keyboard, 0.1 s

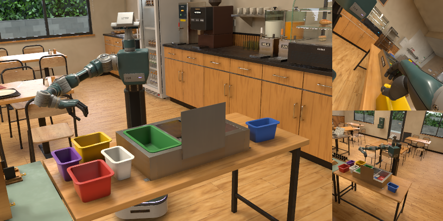R -475 576 1741, 47 88 9, 85 -48 23, 28, tips 15 25 124, 21 68 126, 4 68 125, -12 69 121, -27 70 109. Base. Camera 756, -1 31 95, 100 4 0

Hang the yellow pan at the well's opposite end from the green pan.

> d1 s4 e2
